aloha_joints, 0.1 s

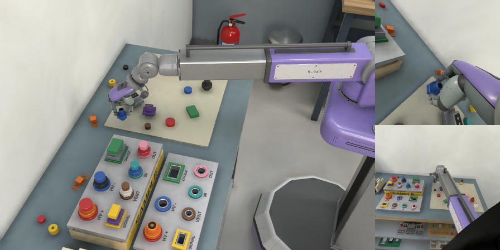R joints -22 88 258 2 -51 -4, 832 336 70, 0 0 -100, 91 42 0, 11, tips 15 24 122, 15 68 123, 7 33 78, -8 29 70, -16 30 61. Torso joints 696. Base. Camera 230 1204 1086, 25 -64 -72, -93 -38 1
[-0.381, 1.538, 0.258, 0.037, -0.890, -0.062, 0.12, 0.015, 0.024, 0.122, 0.015, 0.068, 0.123, 0.007, 0.033, 0.078, -0.008, 0.029, 0.070, -0.016, 0.030, 0.061, 0.696, 0.000, 0.000, 0.000]

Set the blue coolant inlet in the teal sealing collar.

[-0.418, 1.583, 0.229, 0.086, -0.940, -0.144, 0.00, 0.017, 0.046, 0.114, 0.018, 0.046, 0.117, 0.007, 0.032, 0.074, -0.008, 0.028, 0.066, -0.016, 0.030, 0.059, 0.696, 0.000, 0.000, 0.000]
